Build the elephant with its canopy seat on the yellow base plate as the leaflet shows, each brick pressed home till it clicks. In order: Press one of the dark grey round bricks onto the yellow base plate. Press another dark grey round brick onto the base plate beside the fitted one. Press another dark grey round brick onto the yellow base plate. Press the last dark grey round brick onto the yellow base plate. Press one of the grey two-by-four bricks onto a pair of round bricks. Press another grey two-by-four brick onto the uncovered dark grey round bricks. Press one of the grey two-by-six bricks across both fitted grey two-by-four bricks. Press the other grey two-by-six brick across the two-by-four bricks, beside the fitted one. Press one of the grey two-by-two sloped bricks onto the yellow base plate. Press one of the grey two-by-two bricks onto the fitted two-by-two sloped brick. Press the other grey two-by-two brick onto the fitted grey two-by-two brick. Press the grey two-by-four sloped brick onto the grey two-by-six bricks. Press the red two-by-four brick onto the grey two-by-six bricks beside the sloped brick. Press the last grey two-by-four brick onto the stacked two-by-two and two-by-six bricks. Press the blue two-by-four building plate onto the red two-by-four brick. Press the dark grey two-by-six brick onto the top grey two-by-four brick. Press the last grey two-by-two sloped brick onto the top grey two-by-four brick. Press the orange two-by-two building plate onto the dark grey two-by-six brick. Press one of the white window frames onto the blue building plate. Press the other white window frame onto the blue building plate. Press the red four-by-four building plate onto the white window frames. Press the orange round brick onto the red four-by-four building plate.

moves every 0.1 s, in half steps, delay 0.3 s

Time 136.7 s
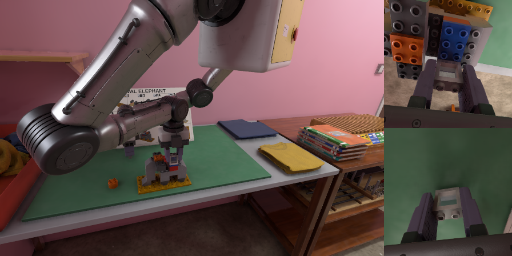C522 R433612443500600500463500593031e510545463 L487590398500600500595500532031e442539330

L500502500
hold
hold
L500502500500500500510
L500502500500500500508
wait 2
L500502500
hold
L500484500
L500452500
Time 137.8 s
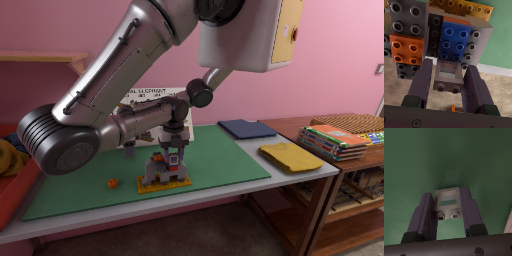C522 R433612443500600500463500593031e510545463 L487590398500600500595500532039e442539330

L489442506
L469462514500498500500
L443482509500492500507
L421490486500488500500e465448460
L406500468500484500500
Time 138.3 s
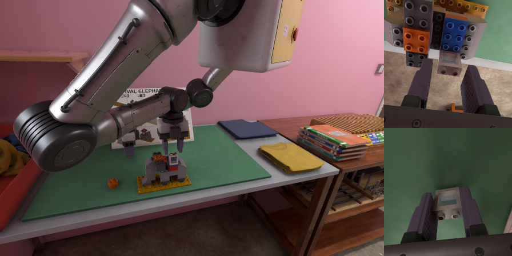C522 R433612443500600500463500593031e510545463 L486582399500600500595500532039e441538331

L401514467500484500500
R500492500 L402528472500484500500
R502472500 L401534477500484500500
R509462496500492500500 L402542482500484500500
R521464486500480500500 L405550484500486500500
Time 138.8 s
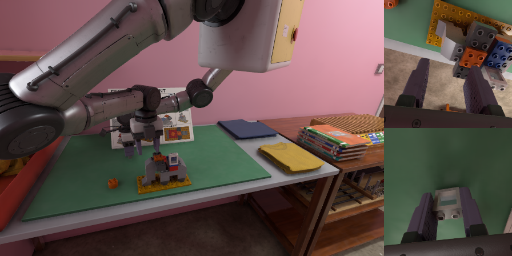C522 R433612443500600500463500593031e510545463 L463582394500600500590500543046e434526321

R543468472500464498500 L415556487500486500500
R561460460500448498500e536516532 L423554486500488502500
R571454453500440500500 L437546489500490502500
R573452452500436500500 L458532493500492500500
R574454450500436498500 L478518496
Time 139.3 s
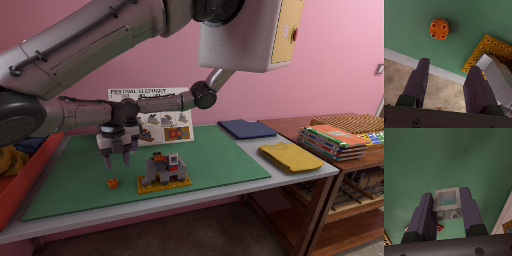C522 R438604440500600500450500587031e514548467 L441593390501600500584499554046e432519314

R572454449500436498500 L493506496
R571454451500436498500
R571454451498436500500 L500500502
R571460451498436500500
R571468451500436498500
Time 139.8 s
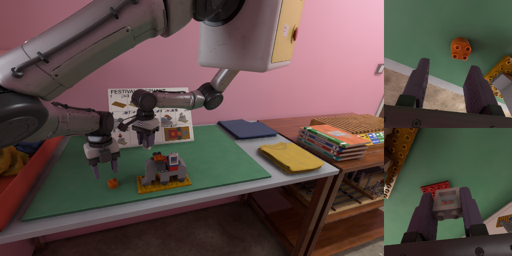C522 R459590426500600501409499541031e523551475 L431601388501600500581500559046e432519315

R569482453500438498500
R562494456500444500500
R550508467500456500500
R529520479500472500500
R512524490
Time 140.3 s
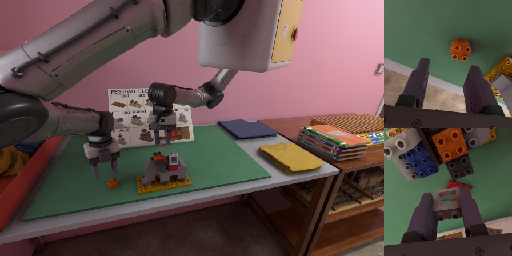C522 R478582413500600500401500485031e524550479 L431601388500600500581500559046e432519315

R503516496500496500500
R500510500
R500506502
R500504500
R500502500
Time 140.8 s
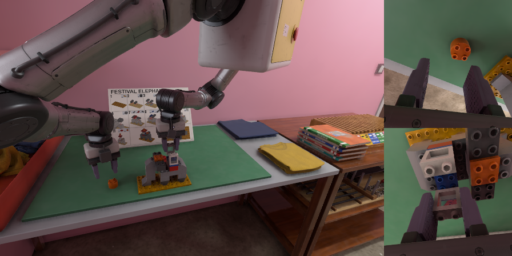C522 R483586409500600500405500468031e524551479 L431601388500600500581500559046e432519315

hold
hold
R500500498498502500500
R501502496
R500504498500502500500
R500506500
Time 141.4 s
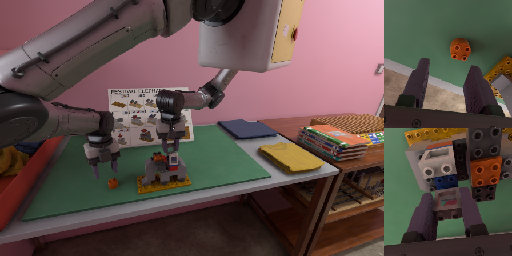C522 R483587410500600500405500468031e525551479 L431601388500600500581500559046e432519315

R500508500
R500512500
R500512500
R500512500
R500516500
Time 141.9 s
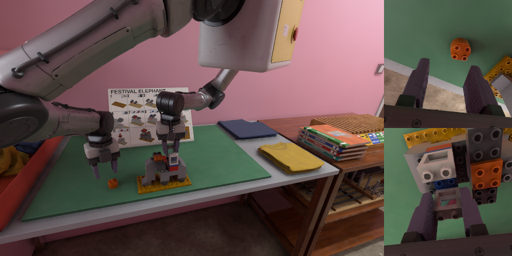C522 R483589409500600500405500469031e525551479 L431601388500600500581500559046e432519315

hold
R502514500
R502510500
hold
hold
R502500500500500500500
